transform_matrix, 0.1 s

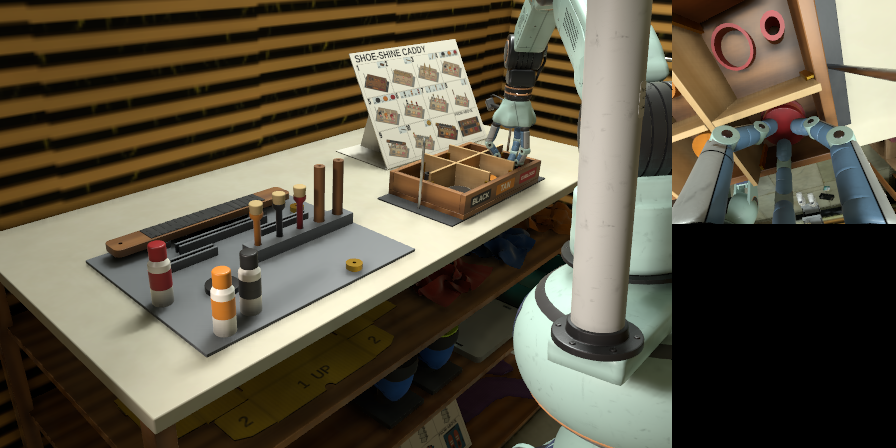R 397 -473 56, 0 -1 -100, -76 -65 1, 19, tips 0 -17 146, 15 9 146, -16 9 146. Base. Camera -281 782 527, 64 -64 -43, -70 -71 2
matrix: 0.654 -0.756 -0.001 0.397 -0.756 -0.654 -0.009 -0.473 0.006 0.006 -1.000 0.056; gripper: 0.019; thumb: 0.000 -0.017 0.146; index: 0.015 0.009 0.146; middle: -0.016 0.009 0.146
base: 0.000 0.000 0.000

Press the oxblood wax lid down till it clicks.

matrix: 0.654 -0.756 -0.004 0.397 -0.757 -0.654 -0.007 -0.473 0.003 0.007 -1.000 0.044; gripper: 0.020; thumb: 0.000 -0.018 0.147; middle: -0.015 0.008 0.146
